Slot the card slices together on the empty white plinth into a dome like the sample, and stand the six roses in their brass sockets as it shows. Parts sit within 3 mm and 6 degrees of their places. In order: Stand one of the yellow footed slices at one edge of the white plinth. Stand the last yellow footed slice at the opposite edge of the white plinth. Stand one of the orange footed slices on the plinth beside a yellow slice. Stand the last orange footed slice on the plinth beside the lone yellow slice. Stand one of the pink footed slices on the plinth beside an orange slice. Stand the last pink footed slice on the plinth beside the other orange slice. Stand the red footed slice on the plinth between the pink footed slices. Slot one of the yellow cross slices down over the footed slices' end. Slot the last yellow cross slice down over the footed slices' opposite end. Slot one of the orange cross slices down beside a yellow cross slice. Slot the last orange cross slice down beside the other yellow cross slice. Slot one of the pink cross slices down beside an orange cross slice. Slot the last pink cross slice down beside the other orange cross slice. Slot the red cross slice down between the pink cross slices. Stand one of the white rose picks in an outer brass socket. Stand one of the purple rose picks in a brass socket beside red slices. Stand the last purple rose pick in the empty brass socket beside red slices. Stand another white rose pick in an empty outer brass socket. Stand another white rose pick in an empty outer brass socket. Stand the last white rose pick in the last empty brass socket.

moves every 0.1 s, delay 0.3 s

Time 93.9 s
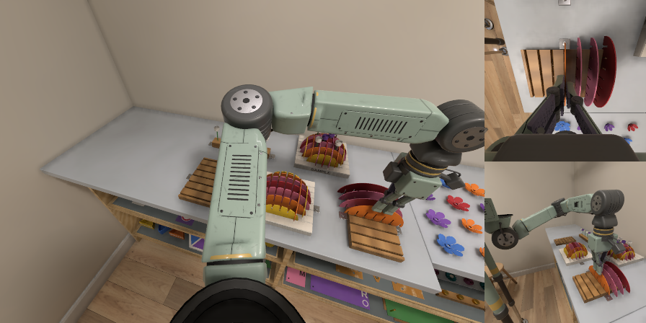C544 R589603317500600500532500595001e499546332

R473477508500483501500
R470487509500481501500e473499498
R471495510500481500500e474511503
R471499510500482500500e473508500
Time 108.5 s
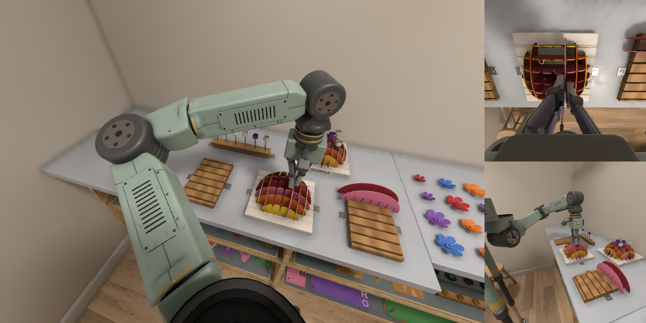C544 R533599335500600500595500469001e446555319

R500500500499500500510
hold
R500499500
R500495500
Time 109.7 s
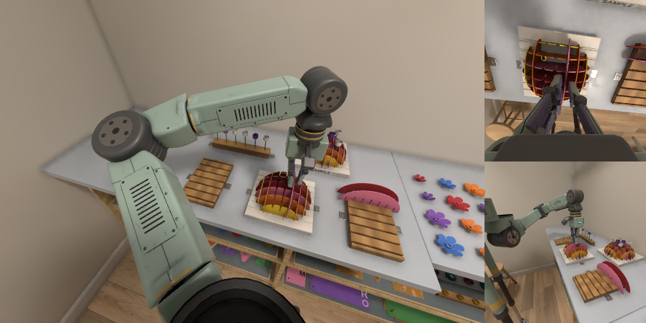C544 R533596335500600500598500481011e446553319

R500500500500446500500e500490496
R500500500500447500500e500497499
R500501500500451500500e500504502
R500504500500468500500
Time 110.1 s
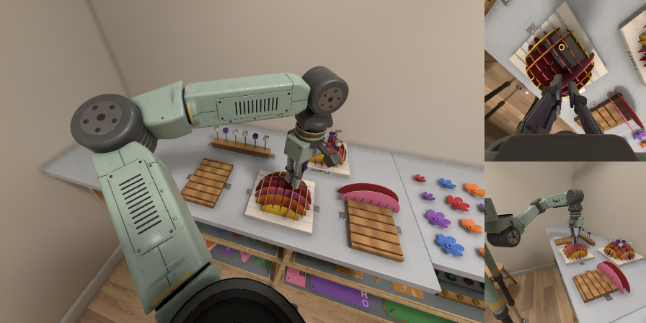C544 R533596335500600500578500563011e446544315

R500509500
R500511500
R500511500
R500507500
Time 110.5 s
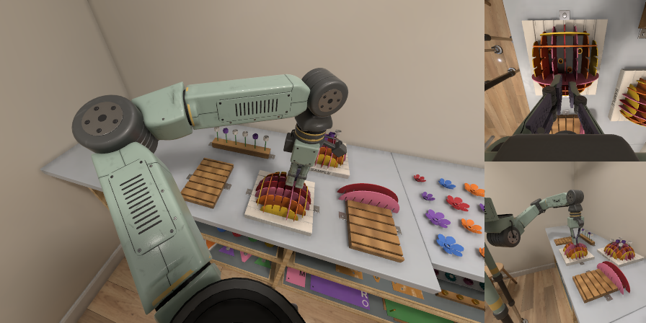C544 R534597335500600500531500595011e446544315

hold
hold
R503495500
R510487499
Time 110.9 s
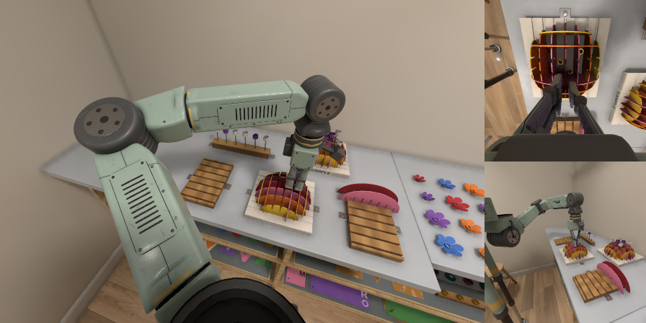C544 R534600335500600501531499595011e445545315

R527484498
R543488497500500500503
R551494497e547501525
R555498496e552511528
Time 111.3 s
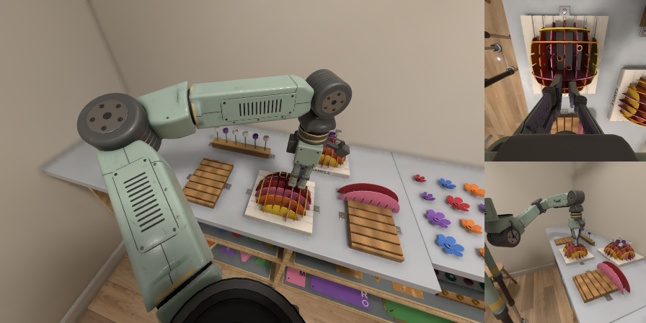C544 R535597335500600500531500595011e447544316

R556500496e554508523
R556500496
R556500496
R555501496
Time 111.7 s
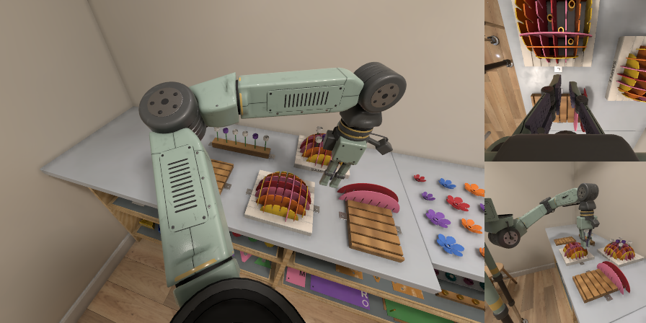C544 R559594333500600500531500595014e466543325

R552504496
R546508497
R530514498
R513517500
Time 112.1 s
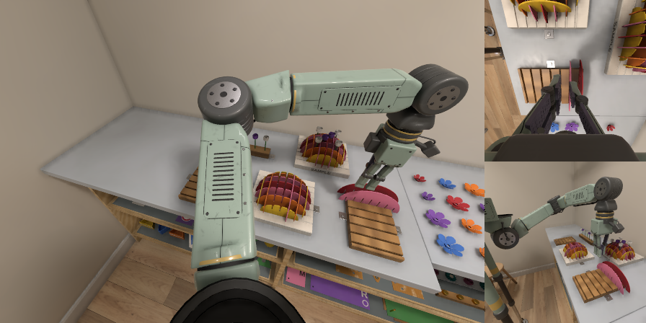C544 R582594331499600500531500595014e490543330

R504511501
hold
R500500500
hold
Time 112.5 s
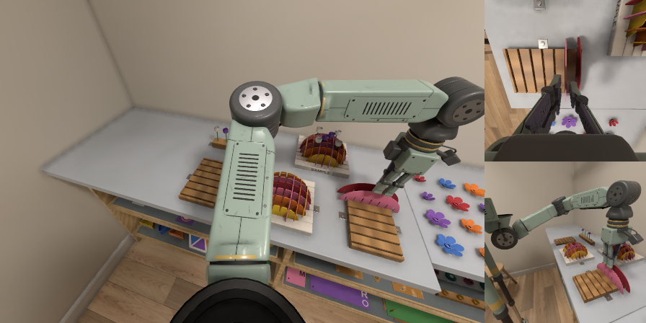C544 R593600330499600500531500595014e503545331

R499501500
R499506500
R499510501
R500511501
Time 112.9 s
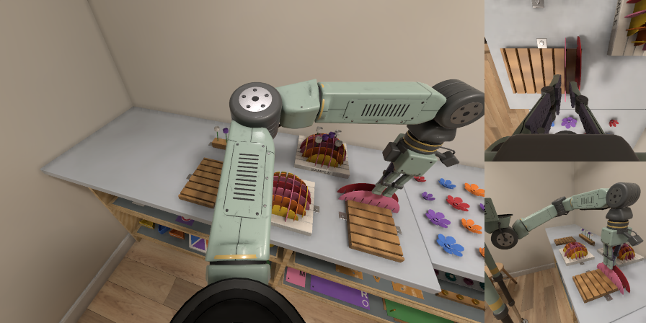C544 R593600330500600500531500595014e503546331

R500510500
R500507500
hold
hold
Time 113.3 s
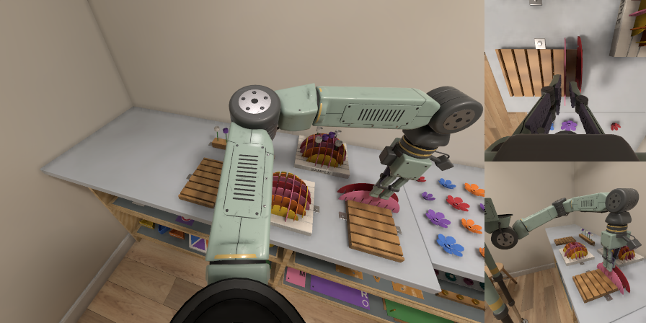C544 R593604330500600500531500595014e503547332

R500499500500500500486
hold
R500500500
hold
R500499500
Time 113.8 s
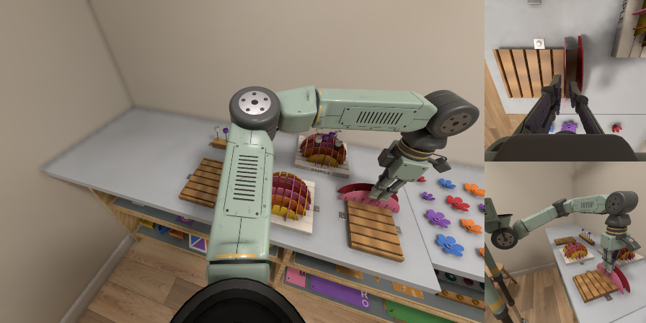C544 R593605330500600500531500595013e503548332

R500491500
R500479500
R498465500500499500500
R494458500500497500500
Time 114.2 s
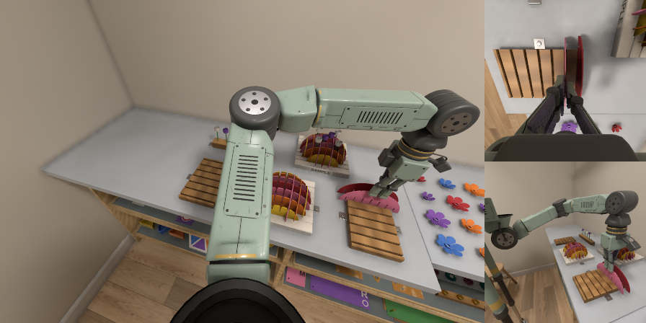C544 R593605330500600500531500595001e503548332

R486458502500491500500
R479466502500486500500
R474477502499484500500e478490496
R472488502499483501500e477503501
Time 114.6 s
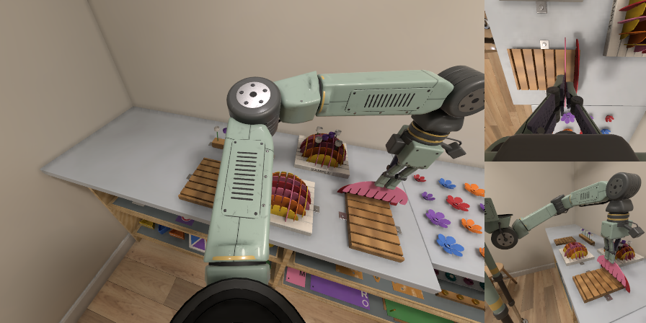C544 R592592330500600500529500596001e502542330

R472495504500481501500e475506502
R471498504500481501500e473500498
R471500503500482500500
R471500502500481500500
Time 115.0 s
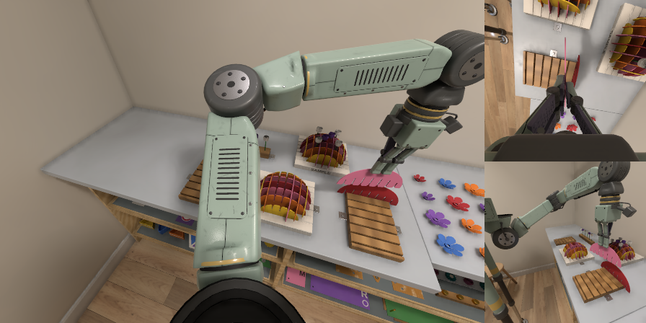C544 R582581331501600500507500600001e493538328

R471500503499481500500
R471500503499481501500
R471501503500481501500e474504495
R471500503500482500500e475512498
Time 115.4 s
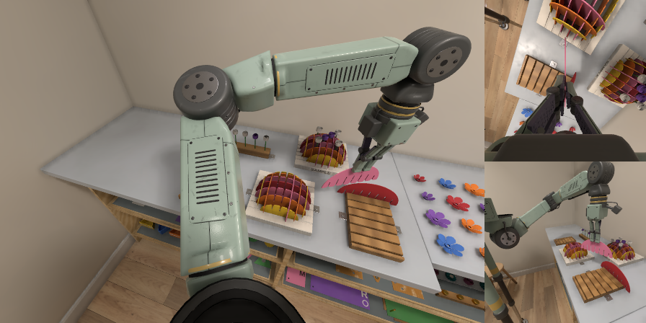C544 R569581333501600501479500598001e480537326

R472500503500482500500e476509496
R471500503499481501500
R471500503500481501500
R471500503500482500500
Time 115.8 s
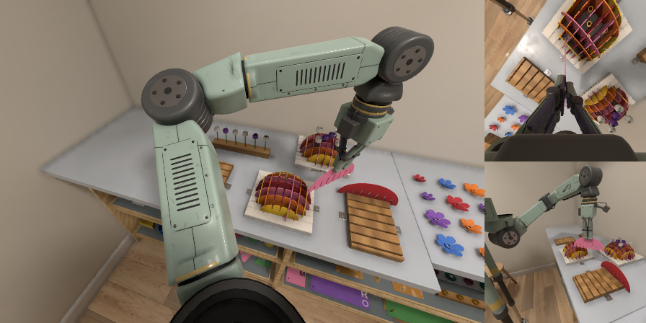C544 R557581334500600500453500588001e469538324

R471500503500482500500
R472500503500482500500
R472500503500482501500
R471500503499481500500
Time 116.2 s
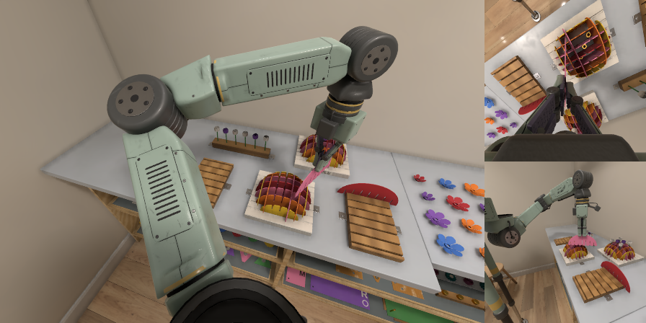C544 R545581335500600500430500572001e457538319

R471501503499481500500
R473503503500483500500
R480506502500487501500
R487509502500492501500
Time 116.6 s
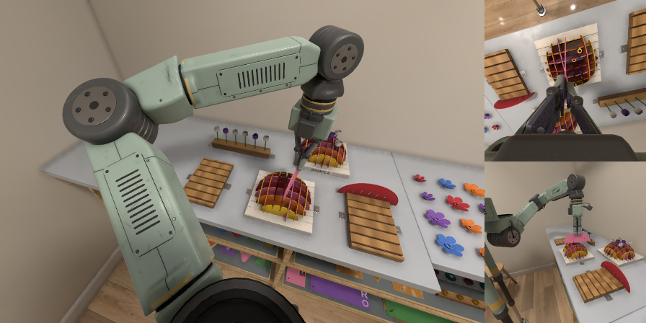C544 R532581337500600500414500550001e447537312

R494507501500496500500
hold
hold
hold
